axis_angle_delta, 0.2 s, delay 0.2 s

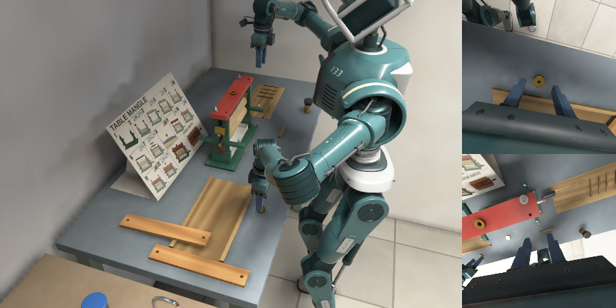R 335 -289 306, 1 0 -100, -34 -94 0, 32. L 315 193 46, 1 1 -100, 26 97 1, 53. Base. Camera 350 1136 952, 5 -79 -61, -100 -7 0

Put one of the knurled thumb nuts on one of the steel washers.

right position: 0.0 0.0 0.0; rotation: 0.06 0.39 -0.92 0.2
left position: 0.0 0.0 -1.5; rotation: -0.82 0.56 -0.09 0.7; gripper: 4.1
